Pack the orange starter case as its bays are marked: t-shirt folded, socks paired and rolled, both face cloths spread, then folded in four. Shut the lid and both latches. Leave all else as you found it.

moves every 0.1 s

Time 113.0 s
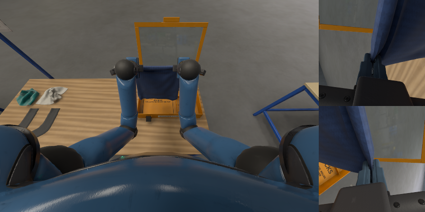C560 R526606376500561579501421561007e537640292 L466606376501561579500579439007e456640292 E500560

hold
hold
hold
hold
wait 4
R500499514 L500499514
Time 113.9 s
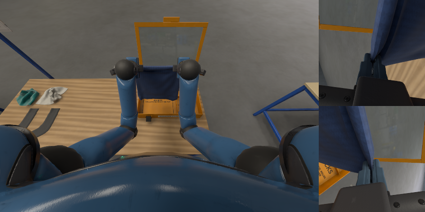C560 R526606376500561579501421561007e537640292 L466606376501561579500579439007e456640292 E500560

R500500528 L500500528
R500500534 L500500534500499500500
R500501535500499500500 L500501533
R500500532 L500500531
R500499530 L500499530
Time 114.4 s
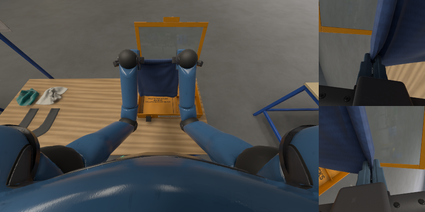C560 R526607393500562579500421562007e538634300 L466607393500562579500579438007e456635300 E500560

R499499528 L500498528
R499500528500499499500 L500499527500499500500
R500500528 L500500527
R501500527 L500500527
R500500526 L500500526
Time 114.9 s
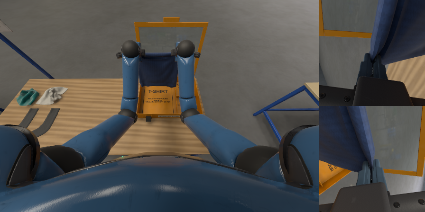C560 R526607409500562579499421562007e538628308 L466607409499562579500579438007e456628308 E500560

R500500525 L500500525
R500500523 L500500523
R500500522 L500500522
R500501522 L500501522
R500503523 L500503522
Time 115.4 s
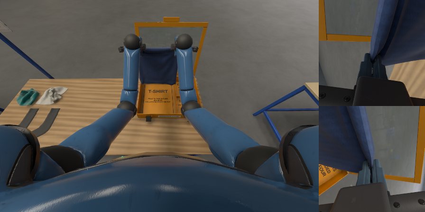C560 R526608423500562579499421562007e538621315 L466608422499562579500579438007e456621315 E500560

R500505523 L500505523
R500507523 L500506524
R500508523 L500509523
R501510522 L500510522
R501512521 L500511522
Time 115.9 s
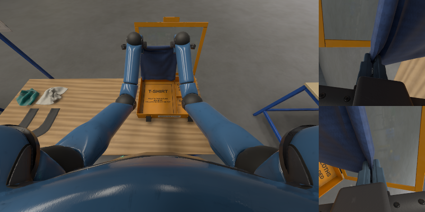C560 R526612436500562579499421562007e538614320 L466612435499562579500579438007e456614320 E500560

R500512521 L501513520
R500514519 L501514518
R501514517 L500514517
R501514514 L500514514
R501514511 L500514511
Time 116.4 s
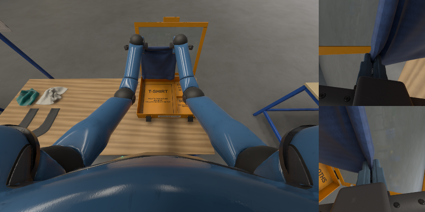C560 R526621446500562579499421562007e539607324 L467620446499562579500579438007e456608324 E500560

R501515507 L500514508
R500514504 L500514504
R500515501 L500515501
R500515498 L500516499
R500517497 L500516497500499499500
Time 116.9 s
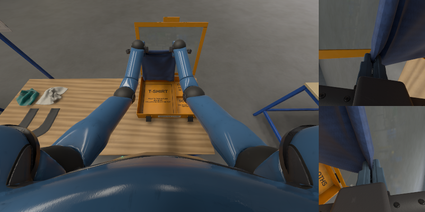C560 R526629449500562579499421562007e539607325 L467629448499562579500579438007e455608324 E500560

R500517496499499500500 L501517496499499499500
R500518496 L501518496
R500518495499500500500 L500518495499500500500
R500519494498500500500 L500519494498500500500
R500518494498500500500 L500519494498500500500
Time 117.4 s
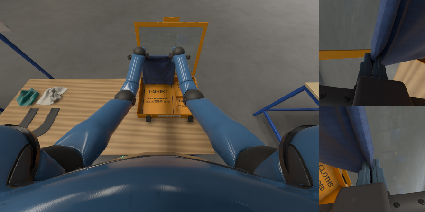C560 R526640447499564577499423564007e539610323 L467640446499563577501577437007e455611322 E500560

R500518492498500500500 L500518492498500500500
R500518490498500499500 L500517489498500500500
R499517486497500499500 L500517486497500500500
R499517482496500500500 L499518483496500500500
R499518479496500500500 L499518479496500499500
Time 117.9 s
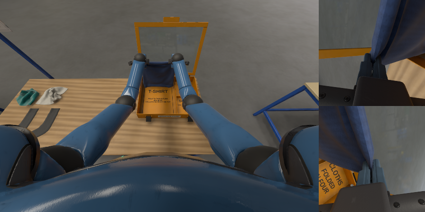C560 R526650440499568574499426568007e539616318 L467650440499568574500574432007e455617318 E500560

R500518477496500500500 L499518477496500499500
R499518476495500500500 L499518476495500500500
R499518475494500500500 L499518475494500500500
R499519474494500500500 L499518474494500500500
R499519474494499500500 L499519475495499500500
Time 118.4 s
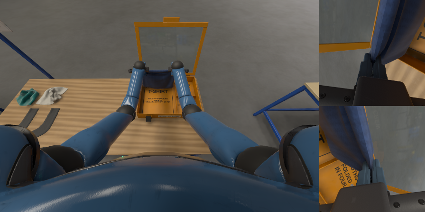C560 R525660427499574567500433574007e540627310 L466660427500574567501567426007e454628309 E500560

R499519475495499499500 L499519476495499500500
R499519477495500499500 L499519476494500500500
R499519478494500500500 L499519477494500500500
R500519478493500500500 L499520478494500500500
R500520477493500500500 L500520478493500500500
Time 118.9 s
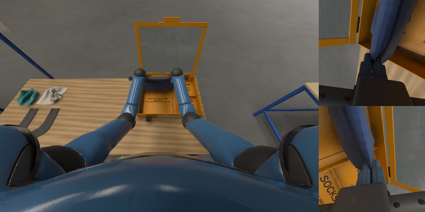C560 R525670416499580560499440580007e541633302 L466670415499580560501560420007e453634301 E500560

R500520477493500500500 L500520477493500499500
R500522477493500500500 L499521477492500499500
R500520477493500500500 L499521477492500500500
R500521477492500500500 L500520477493500500500
R499520478492500500500 L500520477492500500500
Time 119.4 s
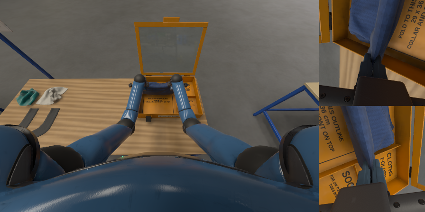C560 R525683402499588547499453588007e541638296 L466683402500588547501547412007e452639295 E500560

R499520478492500500500 L499520478492500500500
R500519478492500500500 L500520479493500500500
R500519479493500500500 L500519479493500500500
R500518480494500500500 L500518480493500500500
R500517481494500500500 L500516481494500500500
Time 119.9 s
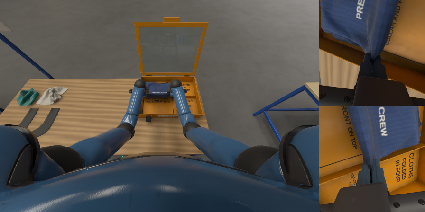C560 R525693391499593536499464593007e542641291 L466693391500593536501536407007e452641291 E500560

R500516482494500500500 L500516481494500500500
R499515483494500500500 L499515482494500500500
R499515482494500500500 L499515483494500500500
R500514483494500500500 L500515484494500500500
R500514484494500500500 L500514484495500500500
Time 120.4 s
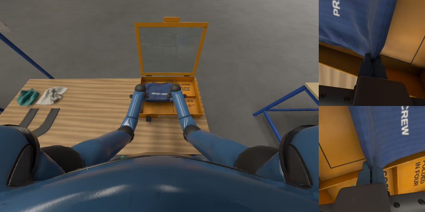C560 R525702381499597525499475597007e542643288 L465702380500597525501525403006e451643287 E500560

R500513484495500500500 L500513484495500500500
R500513484495500499500 L500513485495500500500
R500512485495500499500 L499512485495500500500
R500511487496500500500 L499511486495500500500
R500507492 L500507492
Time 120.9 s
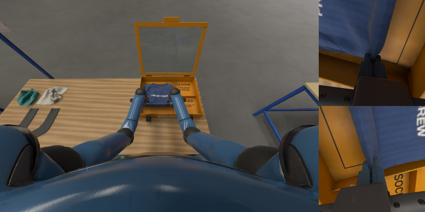C560 R524709373500599516499484599007e542644286 L465709372500599516501516401006e451645285 E500560

R500502497499500500500
hold
R500499500 L500499500
hold
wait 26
R500503495499500500500 L500503495499500500500
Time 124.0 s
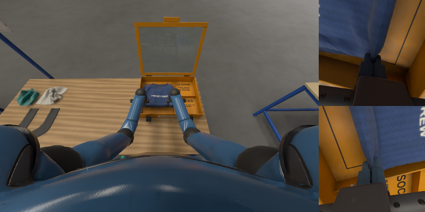C560 R524710372500599516499484599007e542644285 L465710372500599516501516401006e451645284 E500560

R501506491498500500500 L500506491
R501507489498500500500 L501507489498500500500
R501507489498500500500 L501507488498500500500
R500508489498500500500 L500508488498500500500
R500508490498500500500 L500508489498500500500
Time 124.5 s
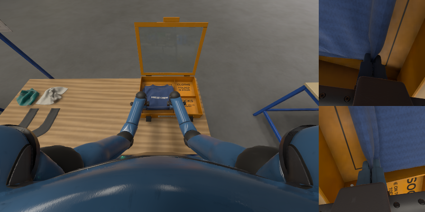C560 R525714366500599512499488599007e543646282 L465714366500599513501513401006e450646281 E500560

R501507490498500500500 L501507490498500500500
R501507490498500501500 L501507490498500500500
R500504494 L500504493
R500501498499500500500
hold
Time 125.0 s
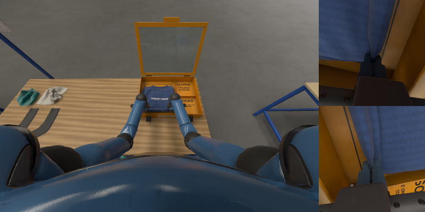C560 R525717363499599510499490599007e543646280 L466716363500599511501511401006e450647279 E500560

hold
hold
R501500500500500500508 L500501500500500500508
R501501500500500499515 L500501500499500500516
L500501500
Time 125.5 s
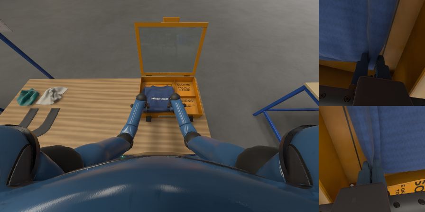C560 R525717363500599510499490599007e543646280 L466717363500599510501510401017e450647279 E500560

R500500499
R500500497499500500500 L500500498499500500500
R500500495498500500500 L500499495498500500500
R500499492497499500500 L500499492497500500500
R500498490496499500500 L500499490496500500500
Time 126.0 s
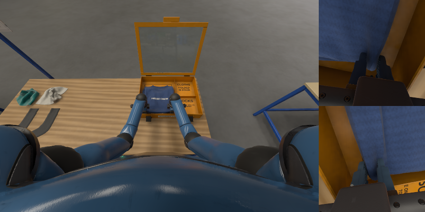C560 R525717361500600507498493600022e543647280 L466717360500600506501506400022e450647279 E500560

R500499490496500500500 L500499491496500500500
R500498493 L500497493
R500492497499500500500 L500491496499500500500
R500485499 L500485498
R500478500 L500479500
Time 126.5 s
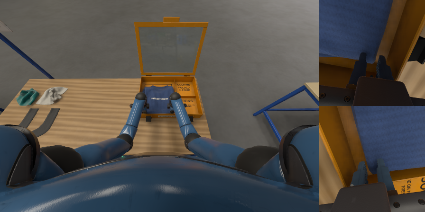C560 R525712358500600504498496600022e544647279 L466712358500600503501503400022e450648277 E500560

R500474499 L500475500
R501474499 L500474499
R502476498 L499476498
R503477496501500500500 L497477496501500500500
R504477495502500500503 L495478494503500500503
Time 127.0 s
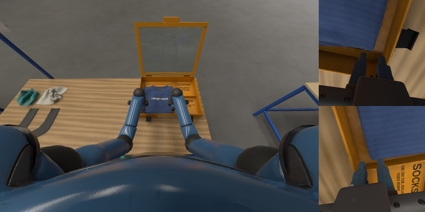C560 R526700357500600505498495600022e544648277 L465700357500600504501504400022e450648276 E500560

R506478492503500500500 L494478493503500500500
R508478490504500500506 L493477491503500500505
R509477490504500500500 L491477489504500501500
R509477489505500500508 L490477488505500501505
R510478487505500500500 L490478488505500500500
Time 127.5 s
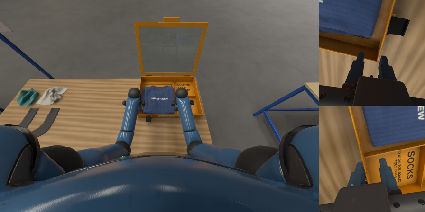C560 R531686352500599514498486599030e546650270 L460686351499599513501513401030e448650269 E500560

R510480487505500500500 L490480487505500500500
R507487492 L494487492
L498496497501500500500
R500500501500500500500
hold
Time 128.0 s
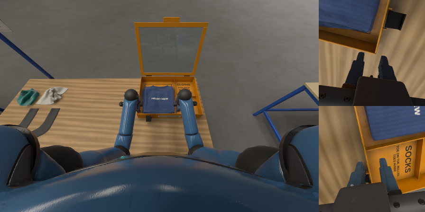C560 R533681349500598517498483598030e548651265 L458681348500599517501517401030e447652264 E500560

hold
hold
L500499499 B500501500
B500503501
B501507501
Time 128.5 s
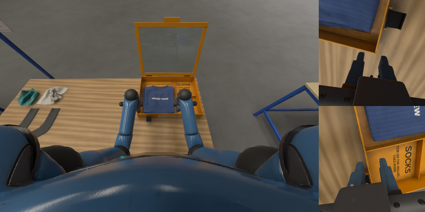C560 R533681349500598517498483598030e548651265 L458681348499599517501517401030e446652265 E500560

B502512502
B502516503
B502520504
B503524504
B503527505
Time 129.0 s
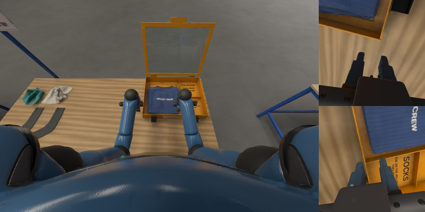C560 R533681349500598517498483598030e549651265 L458681348500599517501517401030e448652264 E500560

B503530505
B504534506
B505538507
B505541508
B505544508
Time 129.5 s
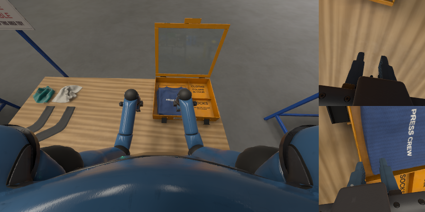C560 R533681349500598517499483598030e547651265 L458681348499599517501517401030e446652264 E500560

B505547508
B505550509
B505552510
B506555510
B507557510
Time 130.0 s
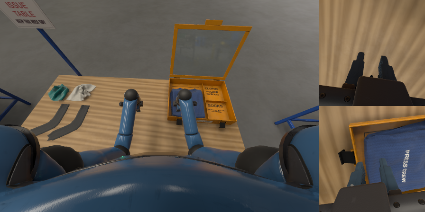C560 R533681349500598517498483598030e547651265 L458681348500599517501517401030e446652265 E500560

B507560511
B507561511
B507563511
B507565512
B507567512
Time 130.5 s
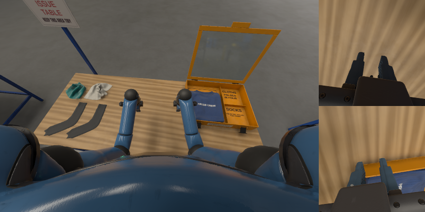C560 R533681349500599517498483598030e551651264 L458681348500599517501517401030e450652264 E500560

B507567512
B507568512
B507569513
B507570513
B508569513
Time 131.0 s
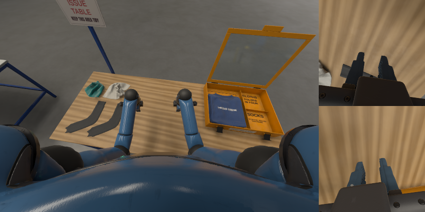C560 R533681349500599517498483598030e548651265 L458681348500599517501517401030e446652264 E500560

B508569513
B508569512
B507569512
B507569512
B507567513
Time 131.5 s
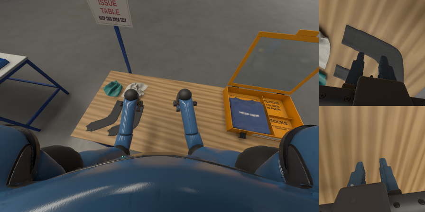C560 R533681349500599517498483598030e552651264 L458681348500599517501517401030e451652264 E500560

B507566512
B507565512
B507564511
B507561511
B507559511
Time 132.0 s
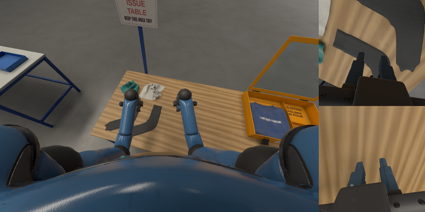C560 R533681349500599517498483598030e552651264 L458682348500599517501517401030e450652264 E500560

B506557511
B506555510
B506553509
B506550509
B505547509
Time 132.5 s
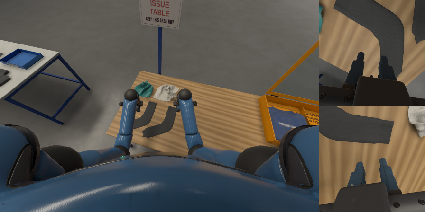C560 R533681349500598517498483598030e551651265 L458682348500599517501517401030e450652264 E500560

B505544508
B505540507
B504537507
B503534506
B503531505
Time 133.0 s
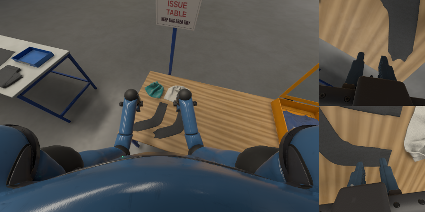C560 R533681349500599517498483598030e550651265 L458682348500599517501517401030e449652264 E500560

B503527505
B503523505
B503519504
B502515503
B501511502
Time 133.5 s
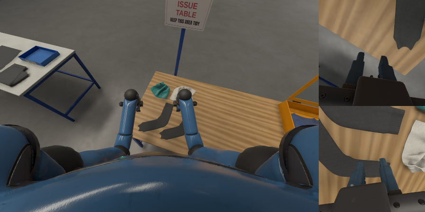C560 R533681349500599517498483598030e548651265 L458682348500599517501517401030e447652264 E500560

B501507501
hold
hold
hold
hold
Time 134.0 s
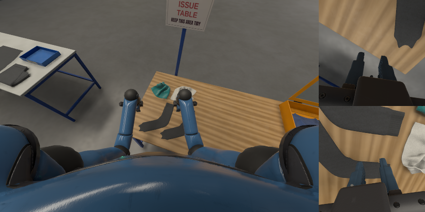C560 R533681349500598517498483598030e547651265 L458681348500599517501517401030e446652264 E500560

hold
hold
R499501500 L499501500
R500506500e500506500 L500506500e500506500
R501514500e500515500 L501514500e500515500
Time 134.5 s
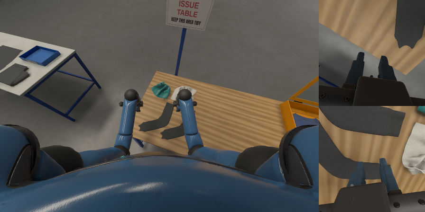C560 R533682349500598517498483598030e548650265 L458682348500599517501517401030e447651264 E500560

R501521500e500521500 L501521499e500521499
R500525500e500522499 L500525500e500522498
R499524500e500521498 L499525500e500521499
R499521500e500520499 L499522500e500520499
R500520500e500520500 L500519500e500520500
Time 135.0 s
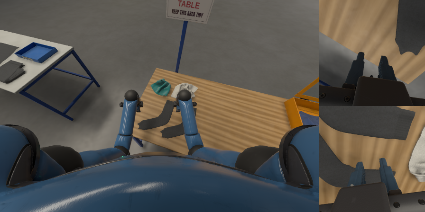C560 R533683349500598517498483598030e548650265 L458683348500599517501517401030e447651264 E500560

R500517499e500520501 L500516500e500520501
R500510499e500517502 L501509500e500517502
R500502500
L500500500
hold
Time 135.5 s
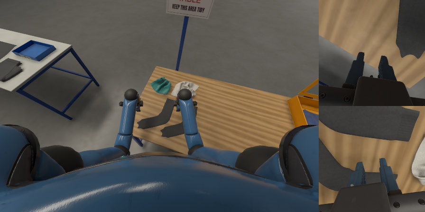C560 R533681349500598517498483598030e548651265 L458681348500599517501517401030e447652264 E500560

hold
hold
R505501502500501500503 L506500495499493500500
R509501504499503500504 L512500491498485499503
R511500505499504500500 L515500490497483499500
